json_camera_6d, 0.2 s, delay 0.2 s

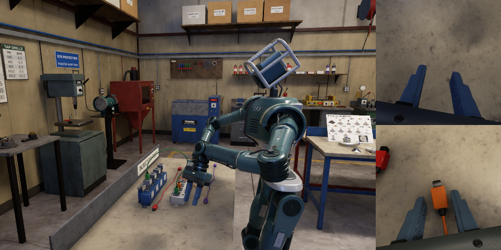R 43 306 1581, -9 62 78, 99 -4 15, 35. L 11 295 952, -26 96 -8, -73 -14 67, 35. Base. Camera 628, 0 -98 -20
{"right": {"position": [0.043, 0.306, 1.581], "rotation": [-0.124, -0.781, 0.612, 0.988, -0.039, 0.150], "gripper": 0.035}, "left": {"position": [0.011, 0.295, 0.952], "rotation": [-0.636, -0.235, -0.735, -0.726, -0.140, 0.673], "gripper": 0.035}, "base": [0.000, 0.000, 0.000]}

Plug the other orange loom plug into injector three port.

{"right": {"position": [0.043, 0.308, 1.584], "rotation": [-0.124, -0.781, 0.613, 0.988, -0.038, 0.152], "gripper": 0.035}, "left": {"position": [0.011, 0.295, 0.953], "rotation": [-0.636, -0.235, -0.735, -0.726, -0.140, 0.673], "gripper": 0.035}, "base": [0.000, 0.000, 0.000]}
